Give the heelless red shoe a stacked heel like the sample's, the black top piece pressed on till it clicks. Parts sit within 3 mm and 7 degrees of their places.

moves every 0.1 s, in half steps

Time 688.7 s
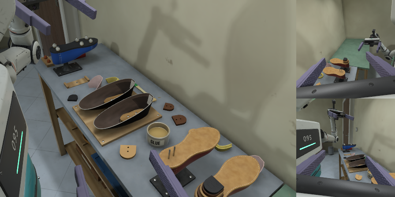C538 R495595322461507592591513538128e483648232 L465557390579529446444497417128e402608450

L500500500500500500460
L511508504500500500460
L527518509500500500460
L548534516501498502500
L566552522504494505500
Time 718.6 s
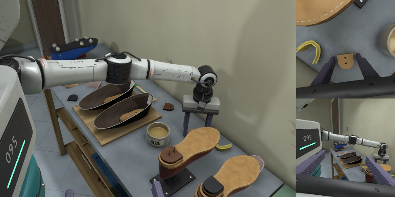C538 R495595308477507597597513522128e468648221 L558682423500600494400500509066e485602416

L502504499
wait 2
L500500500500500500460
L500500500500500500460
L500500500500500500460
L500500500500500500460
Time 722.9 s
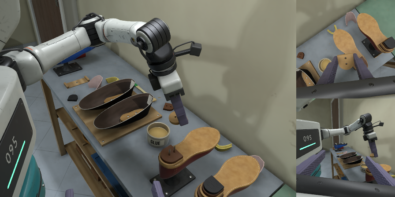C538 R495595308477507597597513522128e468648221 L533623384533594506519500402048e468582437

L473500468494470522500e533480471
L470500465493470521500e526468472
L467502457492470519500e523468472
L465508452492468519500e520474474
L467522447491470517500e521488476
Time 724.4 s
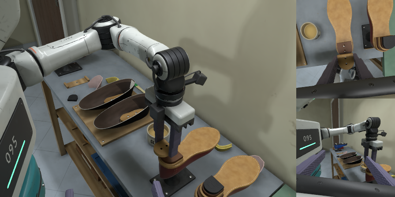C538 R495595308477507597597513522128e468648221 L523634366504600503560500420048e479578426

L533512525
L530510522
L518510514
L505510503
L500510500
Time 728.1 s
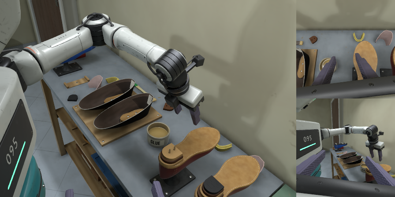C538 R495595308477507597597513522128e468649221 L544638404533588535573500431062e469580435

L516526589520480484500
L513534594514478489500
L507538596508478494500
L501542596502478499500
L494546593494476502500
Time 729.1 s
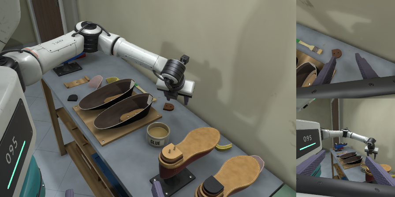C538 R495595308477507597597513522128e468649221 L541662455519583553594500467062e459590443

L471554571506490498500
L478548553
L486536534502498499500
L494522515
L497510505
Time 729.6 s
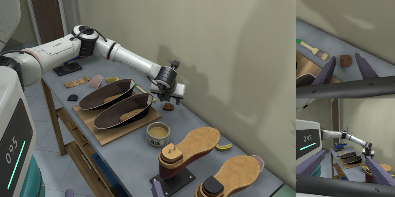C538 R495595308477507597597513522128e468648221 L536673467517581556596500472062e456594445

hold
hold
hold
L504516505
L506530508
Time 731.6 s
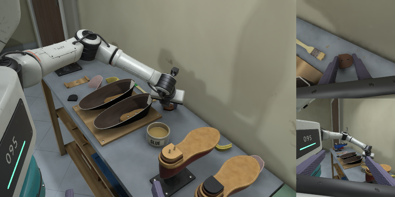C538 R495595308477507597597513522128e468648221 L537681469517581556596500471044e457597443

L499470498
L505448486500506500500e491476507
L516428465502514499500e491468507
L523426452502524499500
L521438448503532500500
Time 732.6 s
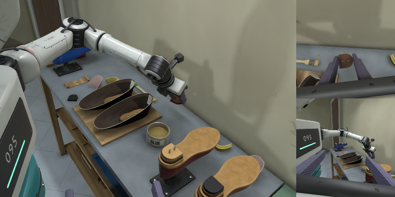C538 R495595308477507597597513522128e468648221 L543656450539580546576500435044e447588448

L504474456500538497500
L501476456502536499500
L500478457500536500500
L498478456500538500500
L497478454500538497500
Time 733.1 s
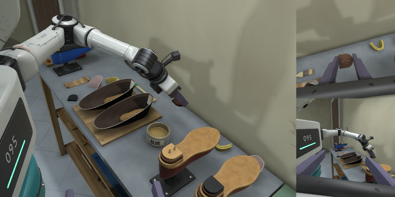C538 R495595308477507597597513522128e468648221 L543649437555579528545500411044e439587451

L495478455500536497500
L494480454500536500500
L493480452498538501500
L491480453498538501500
L490482455500538500500
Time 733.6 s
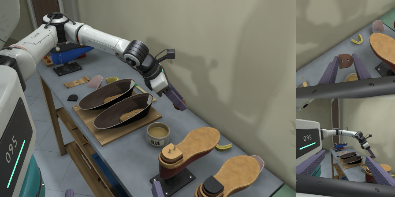C538 R495595308477507597597513522128e468648221 L541643424562578506511500401044e432587452

L487484454500538500500
L486482453500538500500
L486482453500536503500
L484484454500536503500
L483486452501538502500
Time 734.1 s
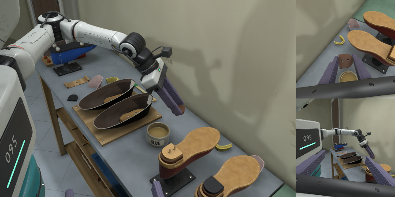C538 R495595308477507597597513522128e468648221 L537638411560579485475500403044e429586453

L481486454501538502500
L481486454500538503500
L480486452500538503500
Re502500499 L477488452501538502500e512490499
L475488449501538502500
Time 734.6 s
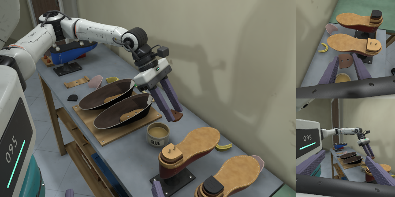C538 R495595308477507597597513522128e468648221 L532634398549580465442500418044e431585453

L473486443501538502500
L468488433501534502500
L464488424501530502500
L469496428501522502500
L484506447500512500500
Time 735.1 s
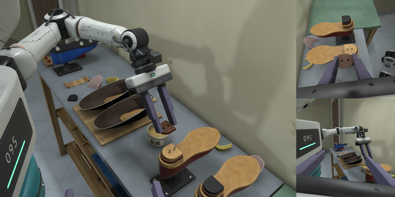C538 R495595308477507597597513522128e468648221 L523631380536581454421500439044e436584451

L494508469
L497504487
hold
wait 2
L501500502
hold
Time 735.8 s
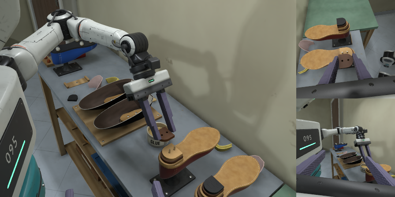C538 R495595308477507597597513522128e468648221 L523632375535581453420500440044e438584451

L501500502
hold
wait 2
L512506486
L524510469
L527510463e543490487
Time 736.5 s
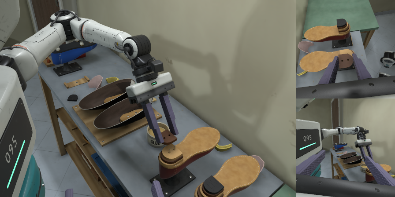C538 R495595308477507597597513522128e468648221 L525634372535581453420500440044e442583450

L523508467
L514508482
L505512493
L500510500
L498510501
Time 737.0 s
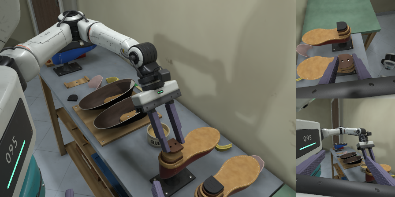C538 R495595308477507597597513522128e468648221 L529636368535581453420500440044e448583448

L500510500
L500508500
L500504500
L500502500
hold
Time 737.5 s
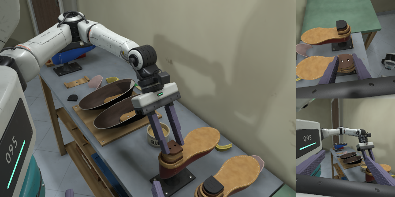C538 R495595308477507597597513522128e468648221 L529638368535581453420500440044e447583448

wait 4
L499500498
hold
hold
hold
L500508500
L500516500
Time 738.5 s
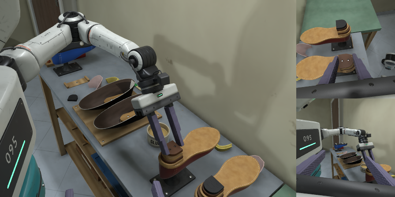C538 R495595308477507597597513522128e468648221 L528639368535581453420500440044e448583448

L500514500
hold
hold
L500502500500502500514
hold
hold
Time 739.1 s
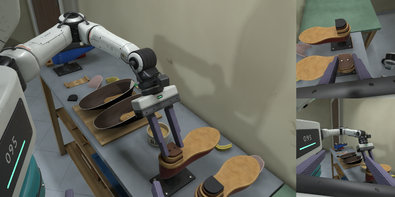C538 R495595308477507597597513522128e468648221 L528640368535581453419500441044e448584448

hold
hold
hold
L498488504
L495470509
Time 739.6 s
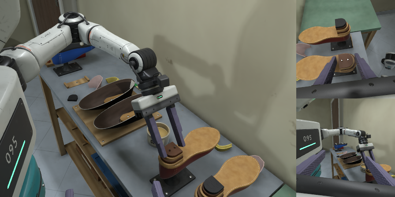C538 R495595308477507597597513522128e468648221 L528640368535581453419500441058e447584448

L485450520
L473436534
L458436550501502502500
L444452564501504502500
L433470573502506503500
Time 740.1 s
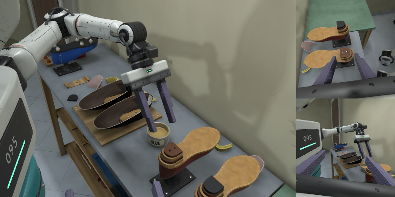C538 R495595308477507597597513522128e468648221 L519625379534581453419500442058e434583452

L428484580504510505500
L426496581504512505500
L426504581505514503500
L425508579507516505500
L425514579509518505500
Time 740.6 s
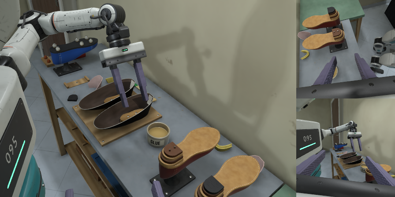C538 R495595308477507597597513522128e468648221 L499623401527584453413500451058e411587453

L424518582513518507500e449520489
L424522585515516509500e453522489
L426526584515516509500
L426528581513518507500
L426530581515518506500
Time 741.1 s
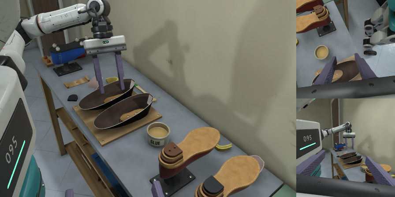C538 R495595308477507597597513522128e468648221 L478629423515590459406500466058e397592449

L427532582514516505500
L426536581512516506500
L428538580512518506500
L431540577514518505500e457480480
L431542577512516503500e457460480
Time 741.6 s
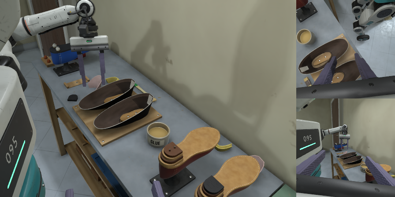C538 R495595308477507597597513522128e468648221 L459638445506595468402500482058e385592444

L430544575512516503500
L432546576514516502500
L436550573513516500500
L436554571511516501500
L438558566510512503500
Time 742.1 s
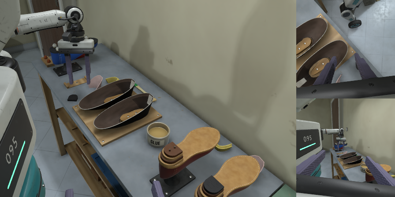C538 R495595308477507597597513522128e468648221 L442650463502597477400501495058e376588439

Re498500501 L441564564508510501500e488508491
L448570556507508499500e492514493
L456574545e499514498
L469568529503502500500
L484552512503502500500
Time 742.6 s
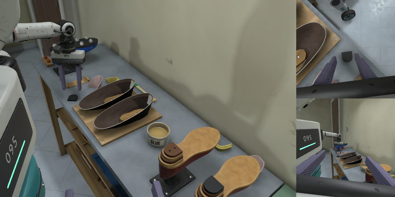C538 R495595308477507597597513522128e468648221 L427671479500598481400500503058e375591438

L495530504
L498512501
L500502500
hold
hold
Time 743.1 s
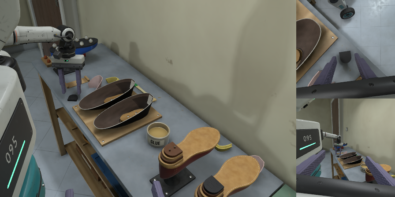C538 R495595308477507597597513522128e468648221 L426675479500598482400500503058e375591438

L503516500500502500500
L503530500
L503532500
L500526500
L499516498
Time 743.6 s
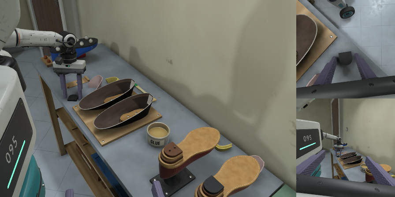C538 R495595308477507597597513522128e468648221 L426681479499598482400500504058e377592440

Le500508500
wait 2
L500500500500500500460
L500500500500500500460
L500500500500500500460
hold
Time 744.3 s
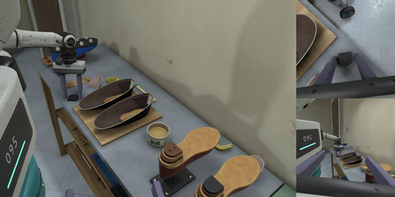C538 R495595308477507597597513522128e468648221 L426682479499598482400500504052e377593439

hold
L500500500500500500460
L500496500
L501478502
L501456502
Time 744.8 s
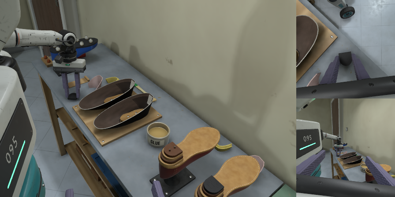C538 R495595308477507597597513522128e468648221 L426678479500598482400500504039e377592439

L508432501500498500500
L519412498500494500500e496488498
L535404493500488500500e507494505
L550406489498482501500
L562414482498476501500
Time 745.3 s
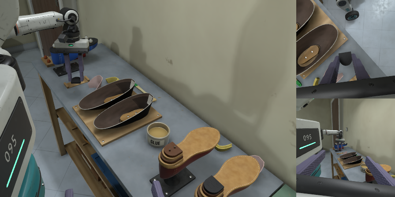C538 R495595308477507597597513522128e467648221 L434656478501599483400500496039e377589440

L570422476500470500500
L573432473500466500500
L571444470499464498500e530504519
L568452467499462498500
L565458467499462498500
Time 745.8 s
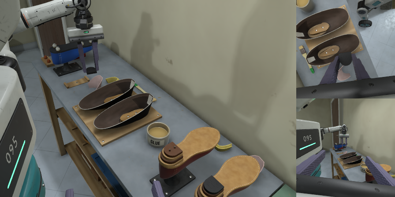C538 R495595308477507597597513522128e468648221 L454637470507599485408500460039e385587444

L564462462498462501500
L564466458498462501500
L562470456499462498500
L561472455496464495500
L557476453491466492500
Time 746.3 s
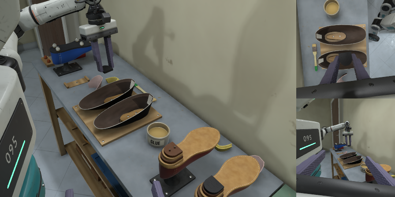C538 R495595308477507597597513522128e468648221 L472629458513598486427500431039e393586448

L556478451487466487500
L553480454486468483500
L550482453485470481500e493510501
L545484454486472478500
L544484455487474477500
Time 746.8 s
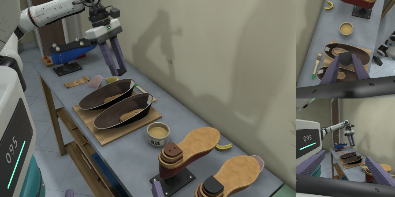C538 R495595308477507597597513522128e468648221 L485624445535592481450500413039e393588448

L545486454487474477500
L544486453487472477500
L545488450491470479500
L544488445495468484500
L543490441497466492500
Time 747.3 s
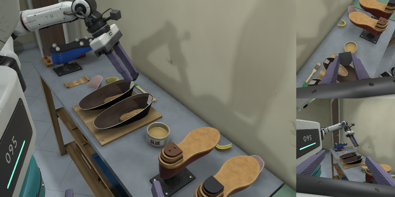C538 R495595308477507597597513522128e468648221 L497621432554583486474500403039e389588446

L540494438500464503500
L535498437500464510500
L529500439500466516500
L526500442498466517500
L524502440498466517500
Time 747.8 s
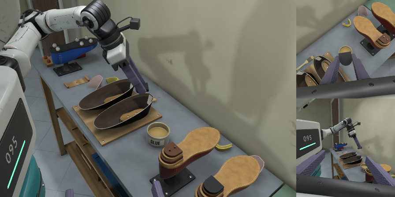C538 R495595308477507597597513522128e468648221 L506620414546589504510500400039e415585453

L522504440498468520500e640492494
L519504437496468521500e635484481
L518506432495468519500
L517508428494468518500
L519510417491470517500e609480451
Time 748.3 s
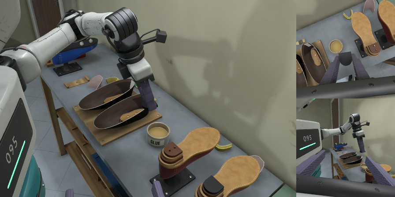C538 R495595308477507597597513522128e468648221 L512622395526596511539500408039e451582447

L518512407491470515500e595464446
L519518401491472512500e584456439
L520524398492478509500
L522532404495484507500
L523538419497490502500
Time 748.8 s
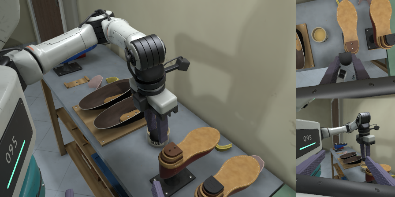C538 R495595308477507597597513522128e468648221 L517628368514598511558501419039e475576430

L523536452497494500500
L519530482
L510518497
hold
hold
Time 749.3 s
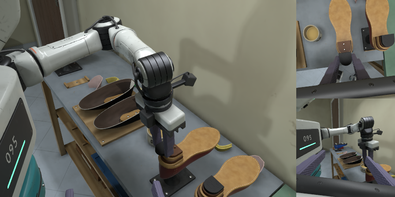C538 R495595308477507597597513522128e468648221 L521634364514598510559499420039e480578425

L516504510
L531508524500498500500
L535510528
L531510524
L518510514
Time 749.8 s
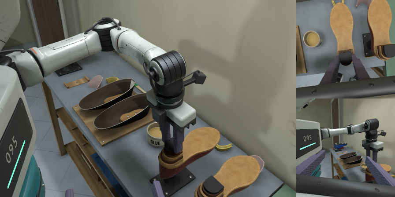C538 R495595308477507597597513522128e468648221 L528636370514599510560499420039e479580426

L505510503
L500510500
L500510500
L500510500
L499510498
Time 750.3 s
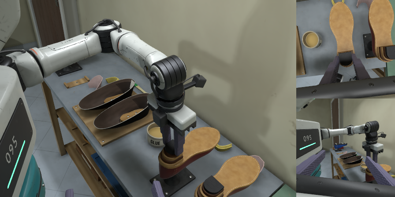C538 R495595308477507597597513522128e468648221 L528638370514598510560499420040e479581426

L499506498
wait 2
L500510500
L500514500
L500520500
L500524500
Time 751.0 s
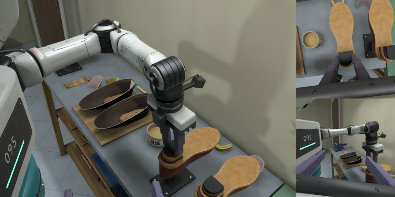C538 R494595308477507597597513522128e468648221 L528639370515598511560499420040e479581426

hold
hold
L499516498
L499510498
L499504498
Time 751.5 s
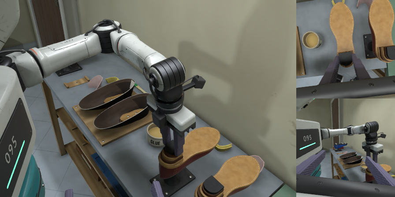C538 R495595308477507597597513522128e468648221 L528639370515598511560500420040e479581426

L499500498
L499496498
L499494498498500501500
hold
hold
L499494498500500500526
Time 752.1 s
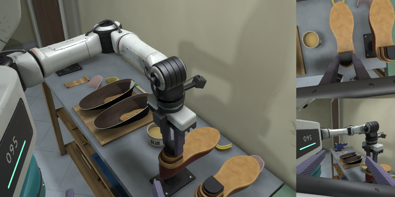C538 R495595308477507597597513522128e468648221 L528639370514598510560500420040e479581426

hold
hold
hold
hold
hold
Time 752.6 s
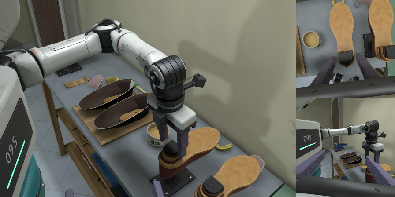C538 R495595308477507597597513522128e468648221 L528638370514598510560500420066e479581426

L499492498
L498474497
L490450497
L476432496502500499500e493460501
L459424494503500495500e482436504
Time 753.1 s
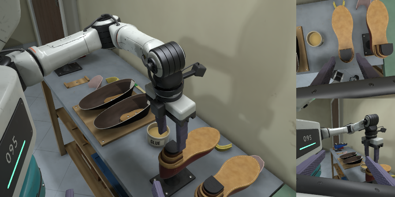C538 R495595308477507597597513522128e468648221 L526628369515598511560500420066e479576426

L441428493507500492500e472424507
L428434493505500493500e465426507
L420440492502500499500e461430505
L419444490497498505500e463448508
L421450490493498511500e471468508
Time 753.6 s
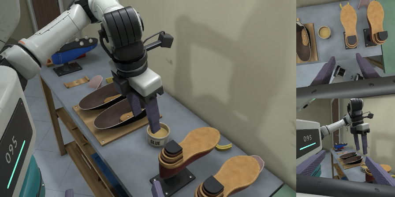C538 R495595308477507597597513522128e468648221 L506610367519597513560499420066e469557428

L435460492495500509500e475474507
L455472495e475472504
L473484495498500504500e480476500
L489494499
hold
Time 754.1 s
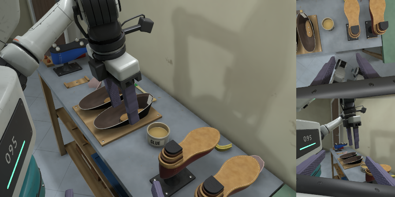C538 R495595308477507597597513522128e468648221 L495603365514598510560500420066e464551429

hold
hold
hold
hold
hold
